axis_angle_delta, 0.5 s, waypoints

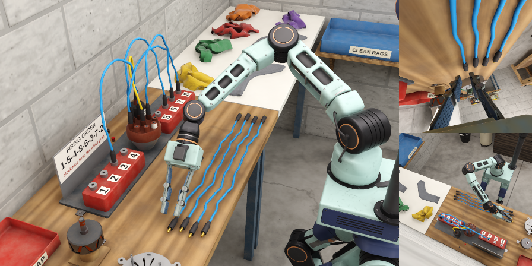R 481 287 55, -6 76 -64, -100 -8 0, 25. Base. Camera 52 1094 924, 32 -76 -56, -93 -38 -2

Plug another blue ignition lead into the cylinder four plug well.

position: -0.5 0.3 -2.7; rotation: 0.00 0.01 -1.00 4.1; gripper: 2.2
